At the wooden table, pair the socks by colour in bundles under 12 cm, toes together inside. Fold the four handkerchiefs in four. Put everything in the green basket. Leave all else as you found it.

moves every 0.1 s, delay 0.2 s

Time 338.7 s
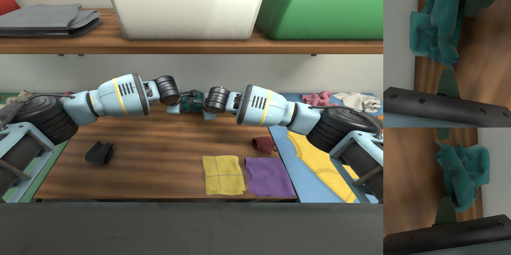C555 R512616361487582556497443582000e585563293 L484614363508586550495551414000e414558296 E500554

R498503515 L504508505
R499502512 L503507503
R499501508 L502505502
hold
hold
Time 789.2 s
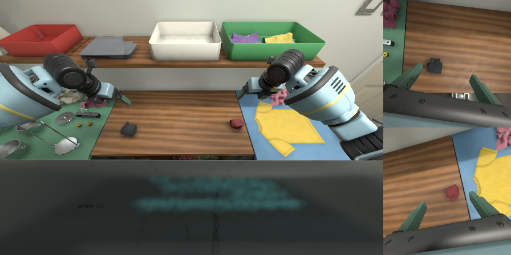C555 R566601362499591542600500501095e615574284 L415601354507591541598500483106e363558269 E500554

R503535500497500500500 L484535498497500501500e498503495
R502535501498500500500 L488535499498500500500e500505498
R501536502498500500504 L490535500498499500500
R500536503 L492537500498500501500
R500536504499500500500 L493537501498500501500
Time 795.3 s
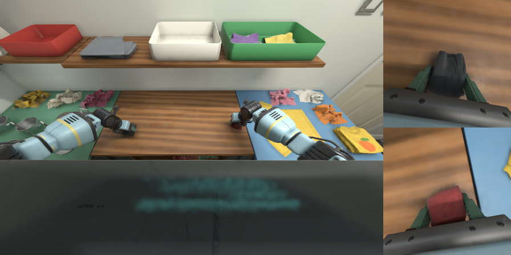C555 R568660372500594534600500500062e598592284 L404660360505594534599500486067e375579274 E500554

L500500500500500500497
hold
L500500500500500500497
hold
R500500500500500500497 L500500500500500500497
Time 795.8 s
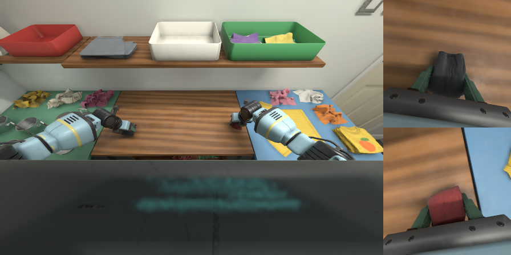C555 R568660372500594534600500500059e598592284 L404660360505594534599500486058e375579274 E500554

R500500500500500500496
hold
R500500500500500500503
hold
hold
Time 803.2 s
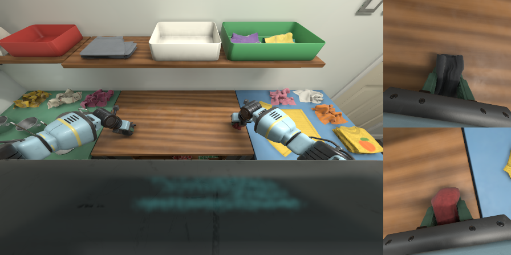C555 R568660373500594534600500500033e598592285 L404660360505594534599500486036e375578275 E500554

R500491499 L501490500
R499489499 L500489500
R500488498 L500488500
R500488497 L501487499
R499488497 L501488499
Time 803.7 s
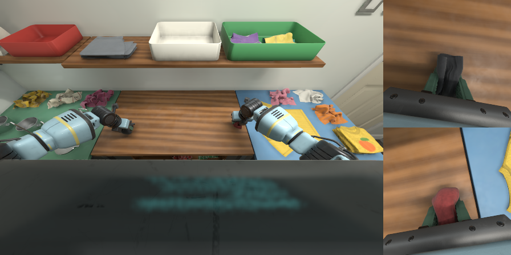C555 R568655372500594534600499500030e600591284 L405655360504594534599501486032e374576274 E500554

R499489497 L501489499
R500491497 L500491499
R500493498 L500493499
R499495499 L501495499
hold
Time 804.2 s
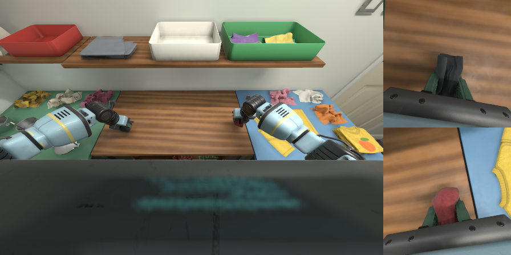C555 R568649370501594534600499500030e603589284 L405649359504594534599501486032e372574274 E500554

hold
R500500500
hold
hold
L500500500
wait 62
R500493497 L500494499
R500486495501500501497e510494498 L500486499500500499497
R500479493501501501496 L501478498500499499496
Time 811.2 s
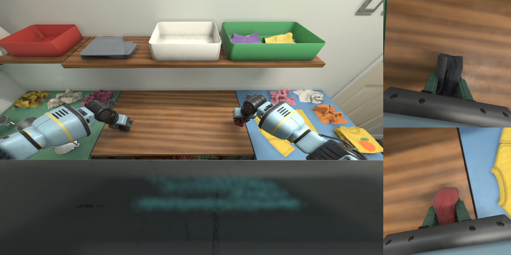C555 R568648370501594534600499500030e604589283 L405648359504594534599501486032e371573273 E500554

R499475491 L503474497
R498470491 L504470498
R498468491501500500500 L504469497501500500500
R498468492 L505468498
R497468493501499500500 L506468498501500499500e495486499
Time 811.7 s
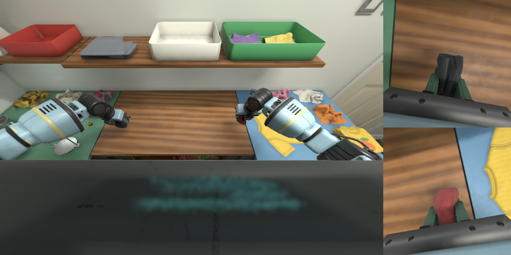C555 R567634366500594535600500500028e610584282 L407634358504594535599500487029e368568271 E500554

R496467495 L508468499e496486501
R495468496502499501500 L509469498501500500500
R494470496502499501500 L510469498501500500500
R494467496503498500500 L512466499502500499500
R492467497503498500500 L514467500502500499500
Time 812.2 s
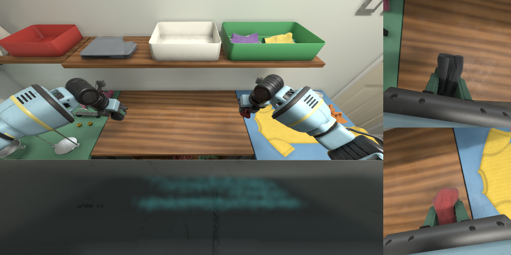C555 R565617362499592538600501501028e613579282 L411617357505593537599500487029e366561271 E500554

R491469497502498500500 L514469500502500500500
R490468498503497500500e501487507 L515469500502501500500
R490468498503497500500 L516469500502501500500
R490468498503498500500 L516468500502500500500
R490469500503498501500 L515469500502499499500
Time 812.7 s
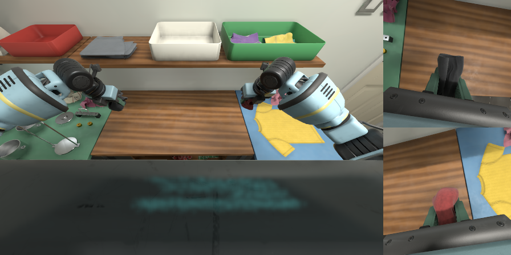C555 R561599360497590544600500506027e614573286 L418599356506591540599500486029e367557275 E500554

R490469501503498501500 L516469500502500499500
R489470500503498500500 L515470501502501500500
R488470501503498500500 L516470502503501500500e506488512
R487469502503497500500 L517470502503500499500
R487470502504497500500 L518470502502501499500
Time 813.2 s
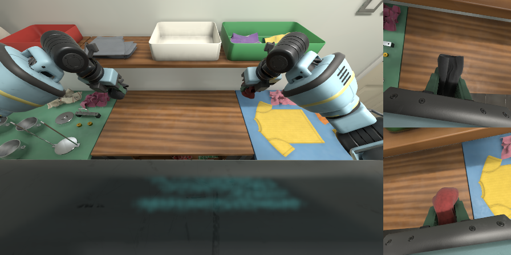C555 R555582360495587549600500510027e611568291 L427582357506589544599500486029e370552281 E500554

R486469503504498501500 L518469502503501500500
R485470503503498501500 L518470503503501500500
R485471503503498501500 L518471503502501499500
R485471503503498500500 L517470504502501499500
R485471504503498500500e492476510 L517470504503501500500
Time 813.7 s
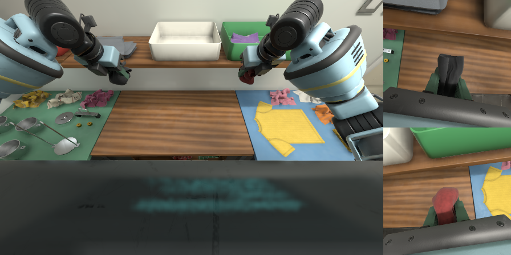C555 R547565361492584554599501514027e605561298 L436565357508587549599500485029e376547288 E500554

R485471504502498500500e494470508 L517471504503501500500
R486471505502498501500e491475508 L516472505
R486472509502498501500 L514473508502500499500
R487474514501498500500 L513474512502500499500
R488475515501498500500 L512475514502500500500
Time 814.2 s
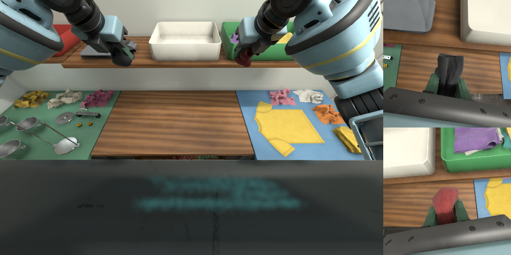C555 R539549364489581557598501518027e599548304 L446549360509585552599500483029e384539296 E500554

R489479514 L510479512502500500500
R492485511 L508485509
R494489508501499500500 L505488507
R498494504 L502495504501500500500
hold
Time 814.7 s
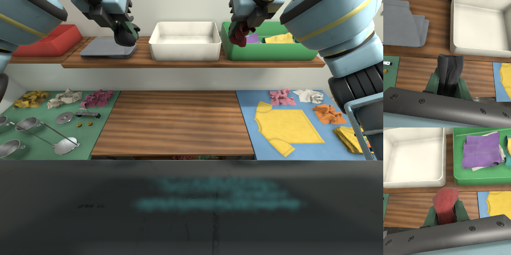C555 R533538371488581557598500520027e591541307 L451538366510583554599499483029e392534300 E500554

R500500500
hold
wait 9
B501499500
B503496498
B506491494
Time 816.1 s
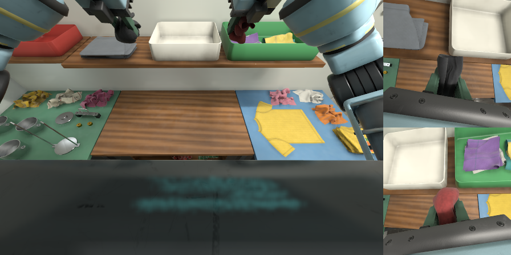C555 R533537372487580558598500521027e591541307 L451537367510583555599499483029e392533301 E500554

L502500501 B511485491
B515479488
B518474485
B520470482
B522467481
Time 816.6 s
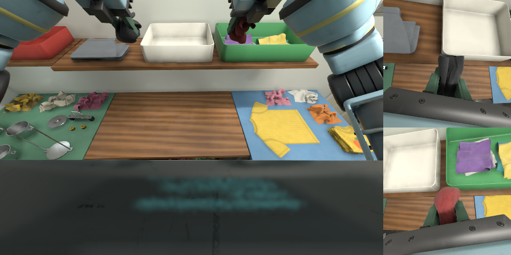C555 R533537372488580558598500521027e593541308 L452537367510583555599499483029e394534302 E500554

B524466480
B524465479
B524465479
B523466480
B522468481
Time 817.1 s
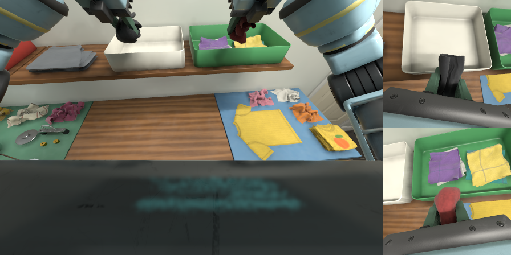C555 R533537372487581558598500521027e593541308 L452537367510583555599499483028e394533302 E500554

B519471484
B517475486
B514480488
B510486491
B506492495
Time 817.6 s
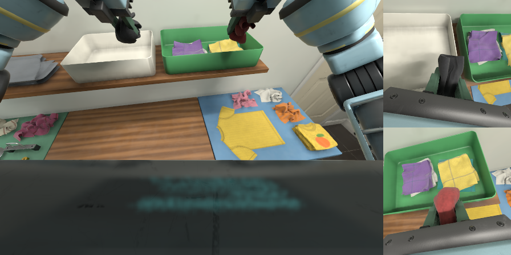C555 R533537372487581558598501521027e591541307 L451537367510583555599500483028e393533301 E500554

hold
hold
hold
hold
hold
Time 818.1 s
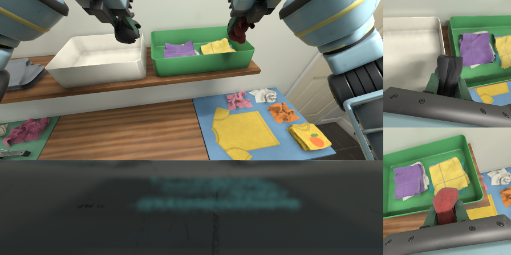C555 R533537372487580558598500521027e591541307 L452537367510583555599499483028e392533300 E500554

hold
hold
hold
hold
hold
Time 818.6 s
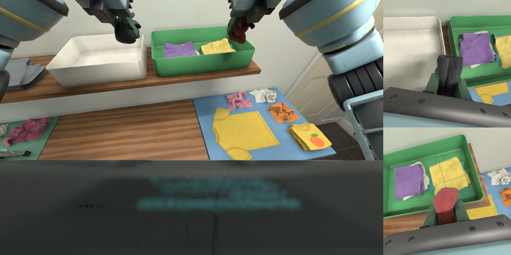C555 R533537372487581558598500521027e591541307 L451537367510583555599499483028e392533300 E500554

hold
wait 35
R499499504
R499499508499500500500
R499500512498501499500
R498501515498501499500
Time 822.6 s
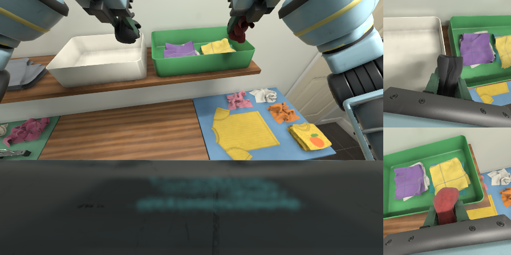C555 R533537373487581557598501521027e589540308 L452537367510583555599500483028e392533300 E500554

R498502517497501499500
R499503518497501499500
R498503518497501500500
R498503517497501500500
R498504515497500499500
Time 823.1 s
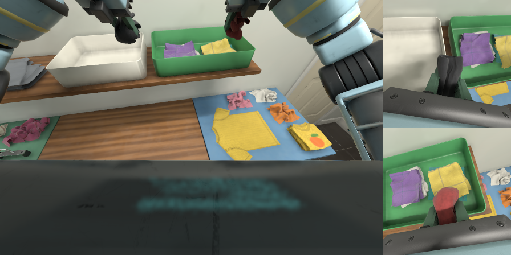C555 R532538383489584553598500519027e582536310 L452537367510583555599500483028e392533300 E500554

R498505514497500499500
R499505513497500499500
R500506512497500499500
R499509511496500499500
R499512511496501499500
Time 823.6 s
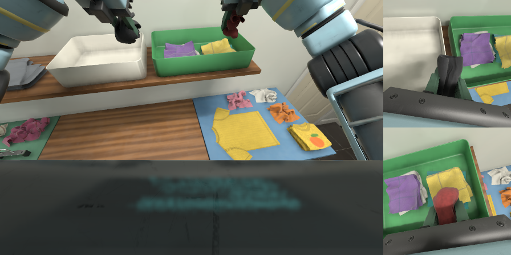C555 R531541390491588547598500519027e574533311 L452537367510583555599500483028e392533300 E500554

R499515510496501499500
R500517509496500499500
R500517508497500499500
R499517507497500499500
R500518506497500500500
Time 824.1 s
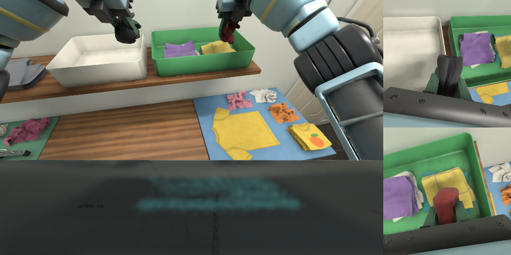C555 R530549396493591540598500519027e566532312 L452537367510583555599500483028e392533300 E500554

R499517505498500500500
R500517504498500499500
R500517503498500499500
R499516502498500500500
R499514502
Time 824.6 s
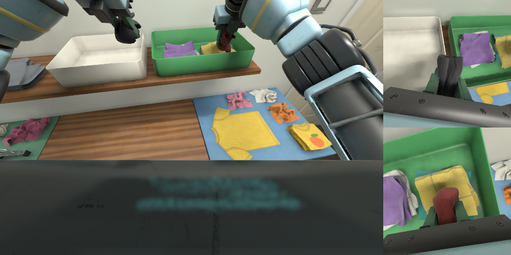C555 R530559398493593536598500519027e562534312 L452537367510583555599500483028e392533300 E500554

R500510501499500500500
R500507500
R500504500
hold
hold
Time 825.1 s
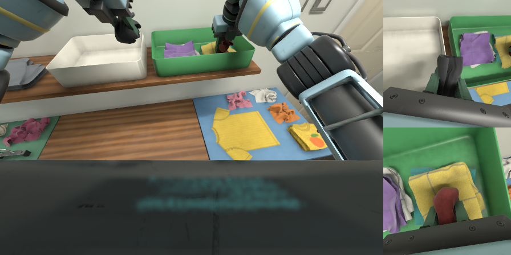C555 R530564399493594534598500519027e561536312 L452537367510583555599500483028e392533300 E500554

hold
hold
hold
hold
R499500500
hold
hold
R500500500
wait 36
R500500500500500500509
R500501500
hold
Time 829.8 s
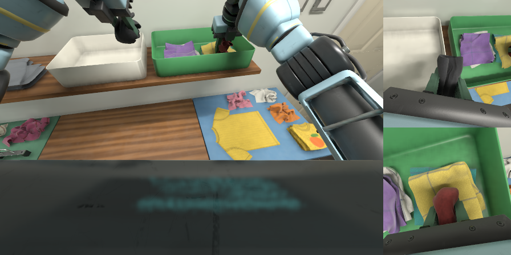C555 R530564399493594534598500519028e561536312 L452537367510583555599500483028e392533300 E500554

R500501500500500500497
hold
hold
R500500500500500500509
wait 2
R500500500500500500490
R500500500500500500510
hold
R500501500500500500528
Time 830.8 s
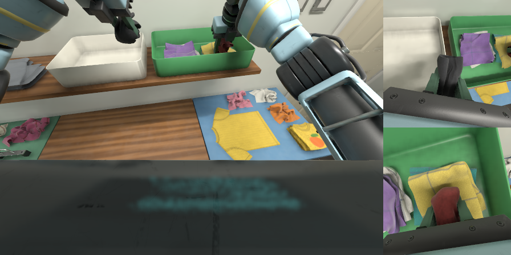C555 R530564399493594534598500519030e561537313 L452537367510583555599500483028e392533300 E500554

hold
R501501500500500500510
hold
R500500500500500500510
R500499500
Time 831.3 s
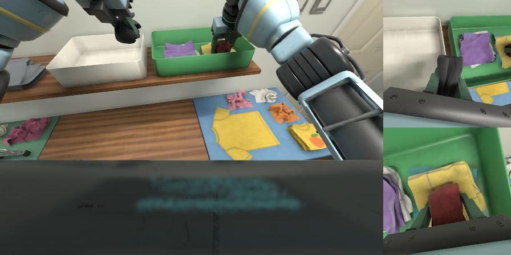C555 R530565399493594534598500519066e561537313 L452537367510583555599499483028e392533300 E500554

R500499500500500500510
R500499500
R500499500500500500508
R500498500
hold
